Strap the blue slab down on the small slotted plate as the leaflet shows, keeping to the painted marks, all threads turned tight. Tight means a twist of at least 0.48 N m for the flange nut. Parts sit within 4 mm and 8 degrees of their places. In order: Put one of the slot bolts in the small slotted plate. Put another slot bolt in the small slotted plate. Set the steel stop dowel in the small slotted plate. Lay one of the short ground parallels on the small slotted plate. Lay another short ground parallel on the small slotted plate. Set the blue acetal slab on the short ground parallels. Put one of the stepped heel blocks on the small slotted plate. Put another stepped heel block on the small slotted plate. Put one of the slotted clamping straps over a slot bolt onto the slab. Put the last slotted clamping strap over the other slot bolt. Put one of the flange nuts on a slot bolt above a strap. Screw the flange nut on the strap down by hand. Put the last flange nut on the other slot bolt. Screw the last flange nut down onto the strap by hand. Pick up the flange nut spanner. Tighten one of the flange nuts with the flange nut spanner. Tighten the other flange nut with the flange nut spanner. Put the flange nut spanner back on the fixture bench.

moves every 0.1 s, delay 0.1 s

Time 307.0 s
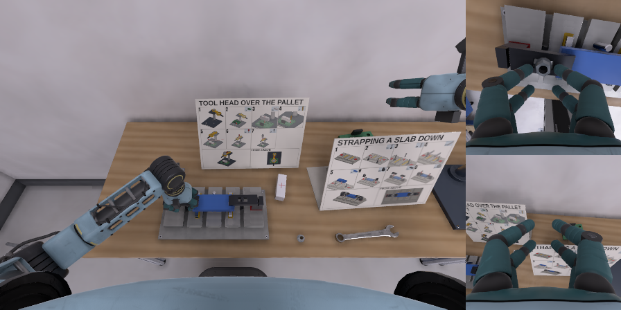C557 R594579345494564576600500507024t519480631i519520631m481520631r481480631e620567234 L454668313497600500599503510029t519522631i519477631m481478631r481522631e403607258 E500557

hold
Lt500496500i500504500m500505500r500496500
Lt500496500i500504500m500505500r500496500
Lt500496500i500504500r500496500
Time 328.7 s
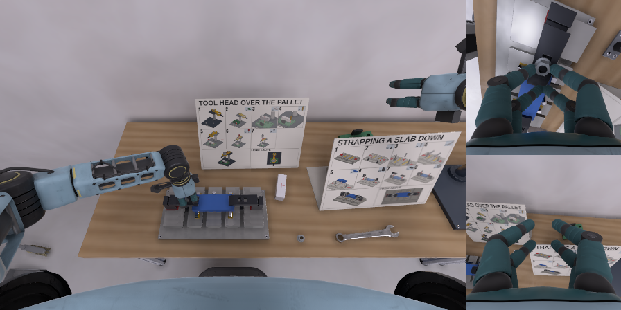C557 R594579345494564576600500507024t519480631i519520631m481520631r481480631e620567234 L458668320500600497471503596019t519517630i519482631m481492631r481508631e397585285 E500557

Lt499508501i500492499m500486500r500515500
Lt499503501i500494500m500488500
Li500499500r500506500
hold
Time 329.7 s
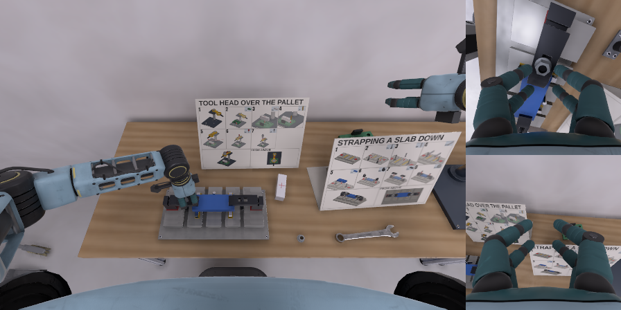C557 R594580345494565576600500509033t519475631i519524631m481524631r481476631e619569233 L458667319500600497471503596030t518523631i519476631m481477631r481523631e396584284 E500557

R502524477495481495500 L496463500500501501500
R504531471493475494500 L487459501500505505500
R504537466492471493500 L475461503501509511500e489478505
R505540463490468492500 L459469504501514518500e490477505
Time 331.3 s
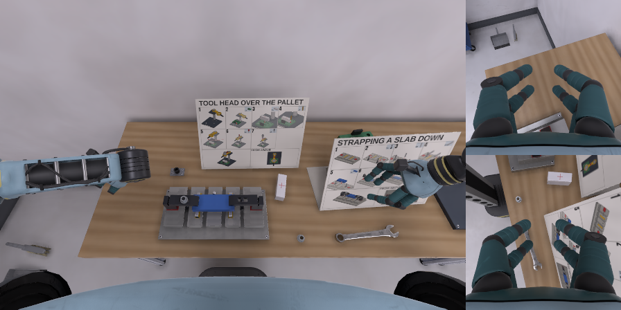C557 R591632305464593509509494599034t519475631i519525631m481525631r481475631e617572225 L402640327434569530540498592030t518523631i519477631m481477631r481523631e380565277 E500557

R466543483503466488500
R464543484504466488500e510479538
R464543484505466488500e502501531
R465543484505466488500
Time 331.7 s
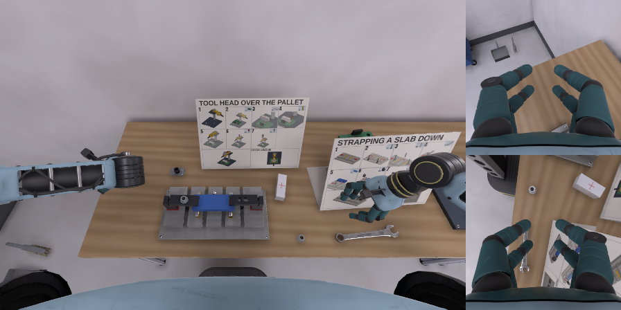C557 R580647299476597499469493595034t519475631i519525631m481525631r481475631e620566235 L399639328431565533544500590030t518523631i519477631m481477631r481523631e379565276 E500557

R463542486505466489500
R461542486505466488500
R460542487505467489500
R464542489505471490500
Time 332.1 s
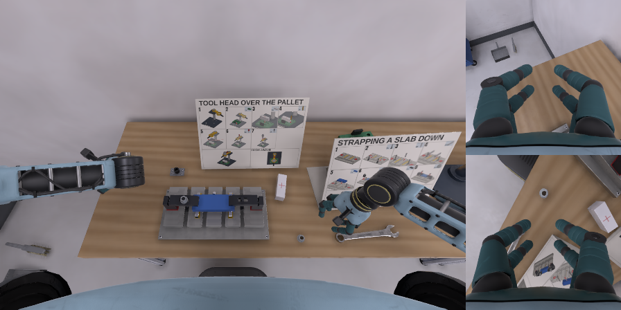C557 R569661295490599497435496576034t519475631i519525631m481525631r481475631e614583237 L399639328431564533544500590030t518523631i519477631m481477631r481523631e379565276 E500557

R471540491504477492500
R482535493503485494500
R490528495502492497500
R496518497
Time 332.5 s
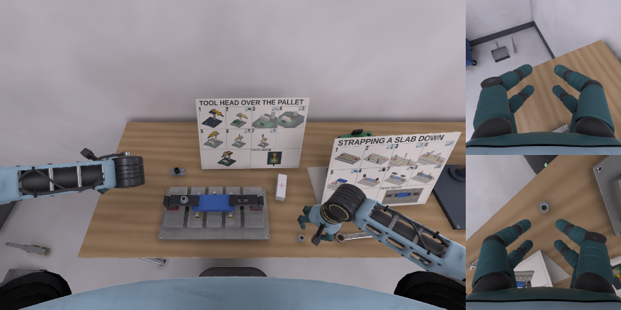C557 R561674292500600499418500558034t519475631i519525631m481525631r481475631e607593238 L399639328431565533544500590030t518523631i519477631m481477631r481523631e380565276 E500557

R499509498
hold
hold
hold
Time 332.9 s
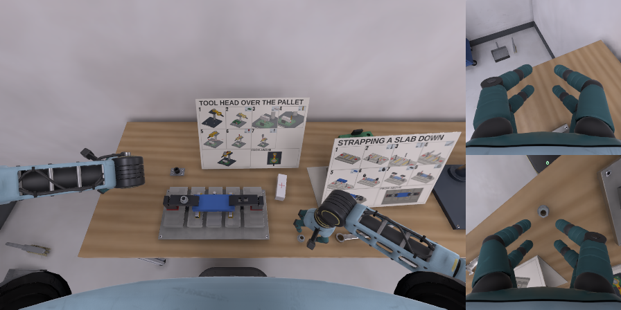C557 R560677292500600500417500556034t519475631i519525631m481525631r481475631e606594238 L399639328431564533544500590030t518523631i519477631m481477631r481523631e380565276 E500557

hold
hold
hold
R501499499 L501500499
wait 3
R500506500
R500513500
R500522500
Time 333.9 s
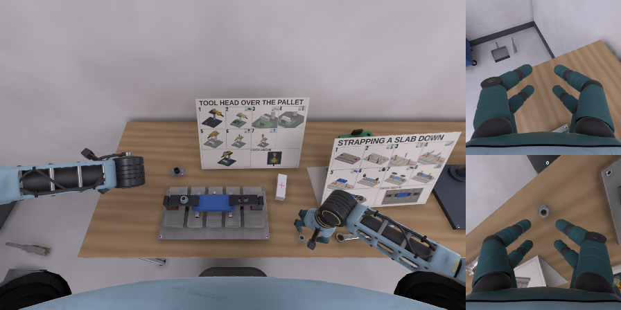C557 R560678292500600500417500557034t519475631i519525631m481525631r481475631e606595238 L399639328431564533543500590030t518523631i519477631m481477631r481523631e380565276 E500557

R499527499
R500528499
R499526499
R500521499
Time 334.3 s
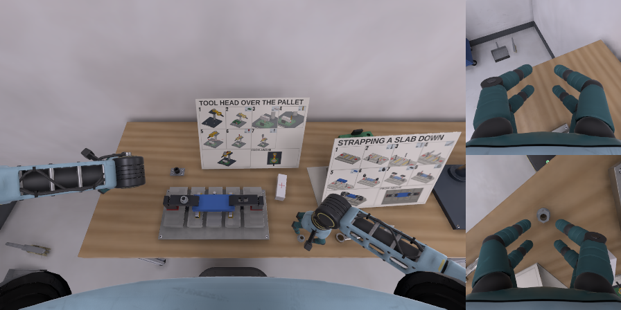C557 R560687292500600500417500557034t519475631i519525631m481525631r481475631e602598238 L399639328431564533544500590030t518523631i519477631m481477631r481523631e380565276 E500557

R500516499
R501510499
R500505499
hold
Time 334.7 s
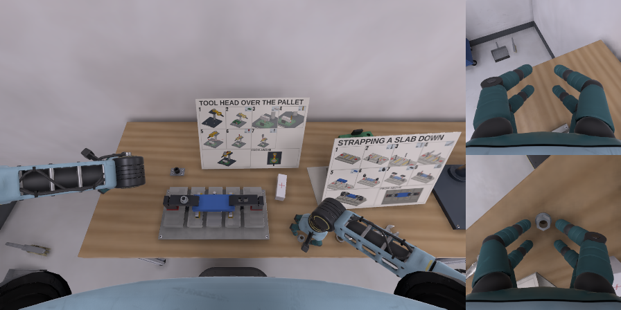C557 R560692292500600500417500556034t519475631i519525631m481525631r481475631e600600239 L399639328431564533544500590030t518523631i519477631m481477631r481523631e380565276 E500557

Rt500506500i500495500m500495500r500506500
hold
Rt500506500i500495500m500495500r500506500
Rt500506500i500495500m500495500r500506500
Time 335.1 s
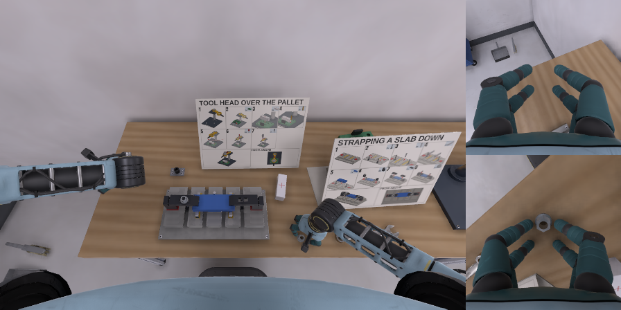C557 R560692292500600500417500556026t519480631i519521631m481521631r481479631e600600239 L399639328431564533543500590030t518523631i519477631m481477631r481523631e380565276 E500557

Rt500506500i500495500m500495500r500506500
Rt500506500i500495500m500495500r500506500
Ri500495500m500495500r500506500
Rt500500499i500500499m500495500r500506500
